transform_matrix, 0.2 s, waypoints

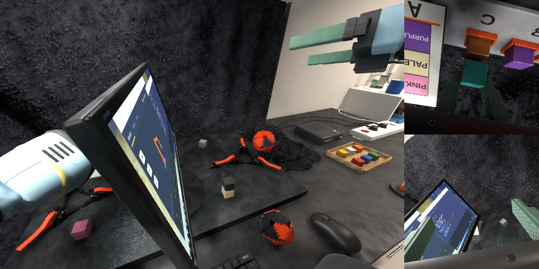R 429 -408 1183, 96 21 -17, 16 -95 -26, 110. L 830 -19 855, 80 -13 -59, 18 98 2, 29. Base. Head -31 29. Camera 236 -46 1187, 75 -45 -48, -51 -86 0
right matrix: 0.219 0.159 0.963 0.429 -0.225 -0.952 0.209 -0.408 0.949 -0.262 -0.173 1.183; gripper: 0.110
left matrix: -0.573 0.178 0.800 0.830 0.123 0.984 -0.131 -0.019 -0.810 0.023 -0.585 0.855; gripper: 0.029
base: 0.000 0.000 0.000
head: -0.536 0.506

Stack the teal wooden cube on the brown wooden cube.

right matrix: 0.219 0.159 0.963 0.429 -0.225 -0.952 0.209 -0.408 0.949 -0.262 -0.172 1.183
left matrix: -0.573 0.178 0.800 0.829 0.122 0.984 -0.132 -0.019 -0.810 0.022 -0.586 0.848; gripper: 0.021
